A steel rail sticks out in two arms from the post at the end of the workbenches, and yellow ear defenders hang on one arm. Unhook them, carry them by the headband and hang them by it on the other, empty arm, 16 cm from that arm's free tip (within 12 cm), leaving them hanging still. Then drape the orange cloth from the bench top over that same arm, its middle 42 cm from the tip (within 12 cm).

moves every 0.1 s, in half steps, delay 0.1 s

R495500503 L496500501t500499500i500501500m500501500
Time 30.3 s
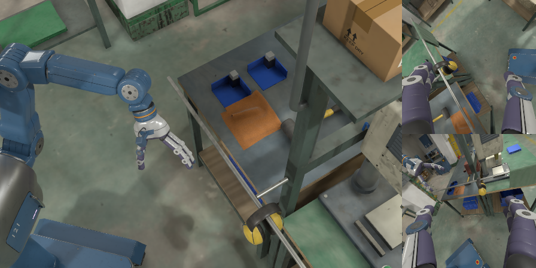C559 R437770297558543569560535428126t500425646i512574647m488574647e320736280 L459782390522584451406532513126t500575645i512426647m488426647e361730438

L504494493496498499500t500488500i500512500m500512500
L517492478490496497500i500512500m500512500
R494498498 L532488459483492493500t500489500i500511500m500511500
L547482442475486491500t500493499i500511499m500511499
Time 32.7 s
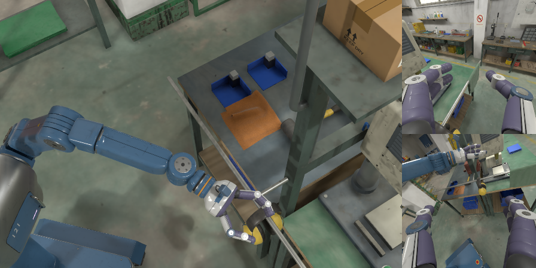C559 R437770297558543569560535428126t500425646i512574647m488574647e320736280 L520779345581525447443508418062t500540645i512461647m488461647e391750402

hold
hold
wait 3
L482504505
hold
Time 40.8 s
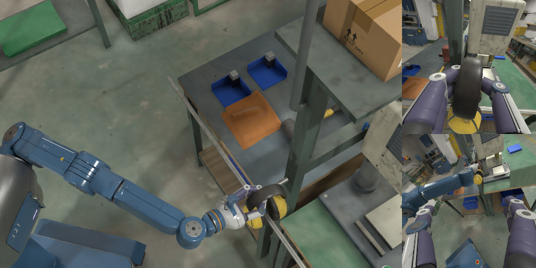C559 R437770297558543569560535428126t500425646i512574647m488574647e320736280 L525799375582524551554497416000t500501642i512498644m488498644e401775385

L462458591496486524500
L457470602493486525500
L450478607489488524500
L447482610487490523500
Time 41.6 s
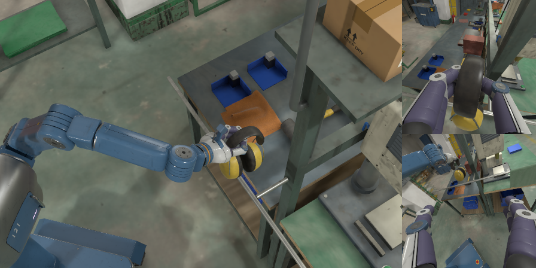C559 R437770297557543569560535428126t500425646i512574647m488574647e320736280 L509786418566550556564500423000t500501642i512498644m488498644e388746407

L444494605494496507500
L441498602496496505500
L442504596497498503500
L445510588497498503500
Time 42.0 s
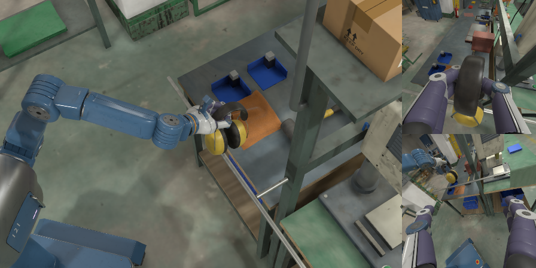C559 R437770297557543569560535428126t500425646i512574647m488574647e320736280 L499786436564553555565500424000t500501642i512498644m488498644e379737423

L454512570
L466510549499498502500
L482504522
L490500506
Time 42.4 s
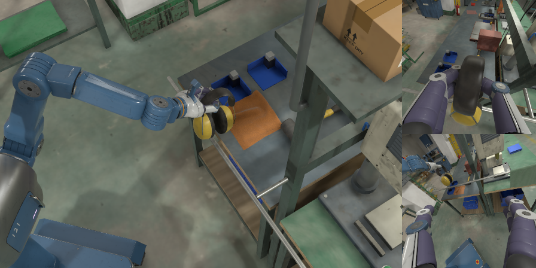C559 R437770297557543569560535428126t500425646i512574647m488574647e320736280 L493789447563555554565500424000t500501642i512498644m488498644e374735434

hold
hold
hold
hold
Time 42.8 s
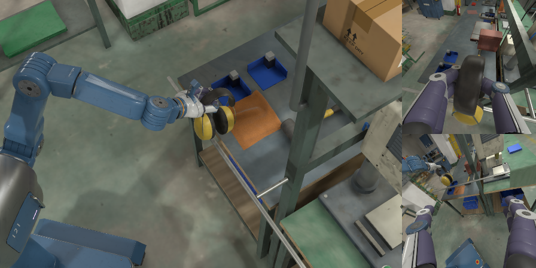C559 R437770297558543569560535428126t500425646i512574647m488574647e320736280 L493789446563555555566500424000t500501642i512498644m488498644e374735434

L493496504
L493496504
hold
hold
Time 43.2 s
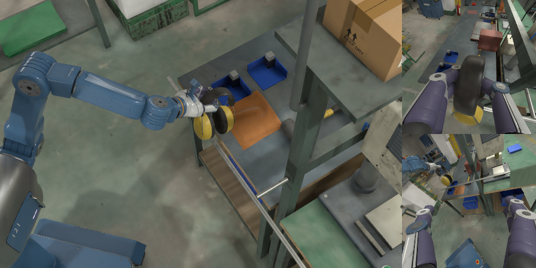C559 R437770297558543569560535428126t500425646i512574647m488574647e320736280 L493789447563555555566500424000t500501642i512498644m488498644e374735434

L493496502
hold
L489504509498498501500
L482518522497496503500
L473534532495494505500
L467546537494494507500
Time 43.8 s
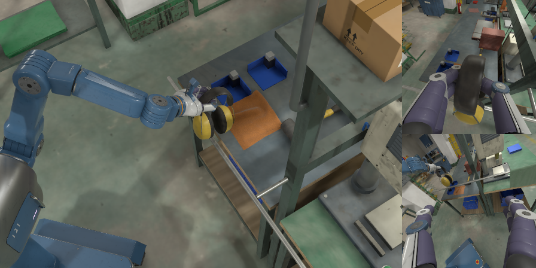C559 R437770297557543569560535428126t500425646i512574647m488574647e320736280 L490794451560558555568500426000t500501642i512498644m488498644e374735438

L468552535494494507500
L467556528494494507500
L469554521494496507500
L472556517494498507500
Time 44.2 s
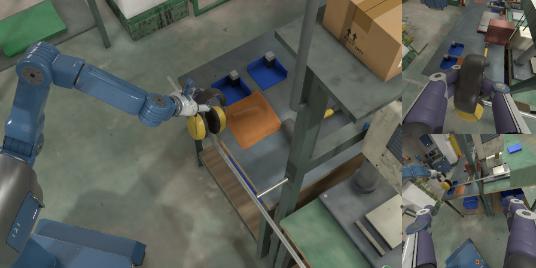C559 R437770297557543569560535428126t500425646i512574647m488574647e320736280 L485805455556562554569500428000t500501642i512498644m488498644e374737445

L475556514494498507500
L474560512493498509500
L475560510493498509500
L476562506492500508500
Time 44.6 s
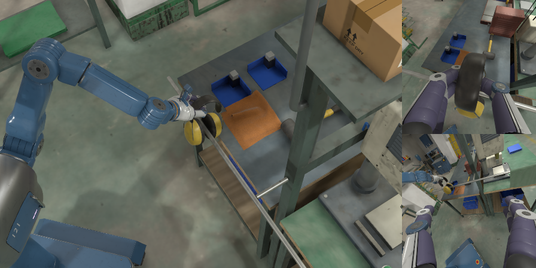C559 R437770297558543569560535428126t500425646i512574647m488574647e320736280 L481819457552568551570500428000t500501642i512498644m488498644e377740451

L475562501492500508500
L469558498493500509500
L467552493494500507500
L463548490495500505500
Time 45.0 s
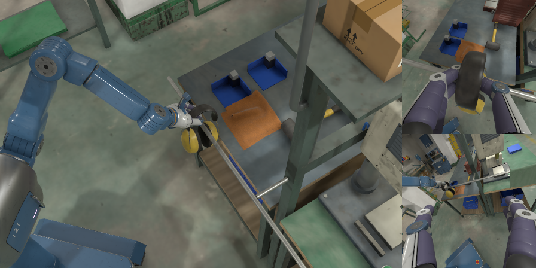C559 R437770297558543569560535428126t500425646i512574647m488574647e320736280 L476831455549573548569500428000t500501642i512498644m488498644e379742454

L466542489495500505500
L471542492496500505500
L478542496496500505500
L487542501497498503500
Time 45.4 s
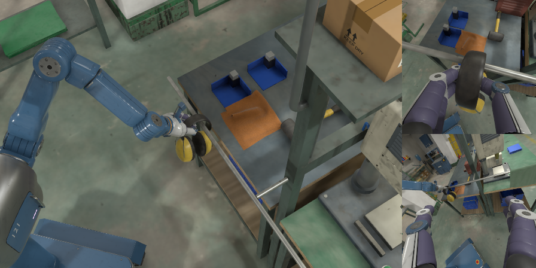C559 R437770297558543569560535428126t500425646i512574647m488574647e320736280 L472840453547575546569500428000t500501642i512498644m488498644e382744454

L493538504497498503500
L494536507497500503500
L496524507
L494512507
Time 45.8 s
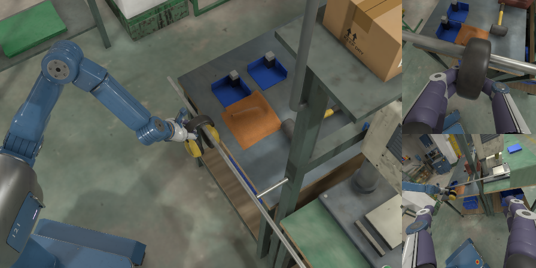C559 R437770297558543569560535428126t500425646i512574647m488574647e320736280 L472847453546577545569500428000t500501642i512498644m488498644e385747454

hold
hold
Lt500487492i500510495m500510495
Lt500506499i500493500m500493500
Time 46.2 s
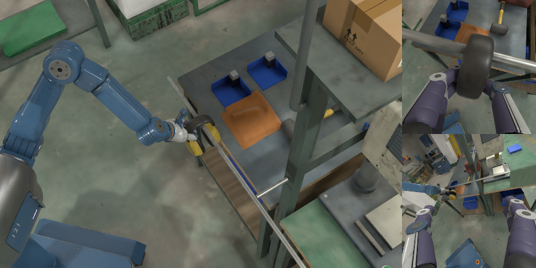C559 R437770297558543569560535428126t500425646i512574647m488574647e320736280 L472847453546577544569500428000t500501642i512498644m488497644e386747455

Lt500524503i500474502m500481502
Lt500530503i500469502m500474502
Lt500528503i500474502m500476502
Lm500482501
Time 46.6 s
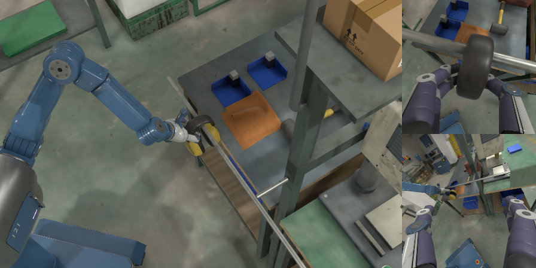C559 R437770297558543569560535428126t500425646i512574647m488574647e320736280 L472847453546577544569500428038t500528645i512471647m488475646e386747455

Lt500508500m500490500
hold
hold
hold
hold
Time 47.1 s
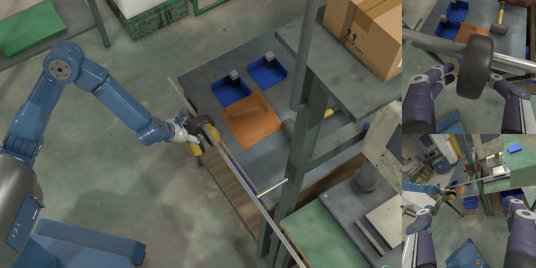C559 R437770297558543569560535428126t500425646i512574647m488574647e320736280 L472847453546577544569500428054t500536645i512465647m488465647e386747455

hold
L477498494
L458498478502500499500
L443500468
L437504464502502499500
